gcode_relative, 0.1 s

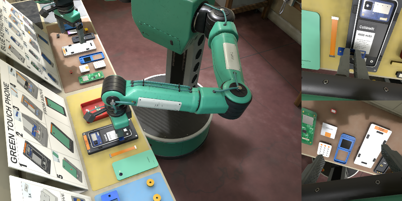R 437 -245 946, 0 0 -100, 0 -100 0, 110. L 646 204 861, 1 0 -100, -51 -86 -1, 8. Base. Camera 1032 636 1680, -52 -40 -75, -61 79 1

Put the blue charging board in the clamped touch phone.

T2 G91 G1 X-10.3 Y-3.1 Z-5.5 A0.0 B0.0 C0.0 S7.8
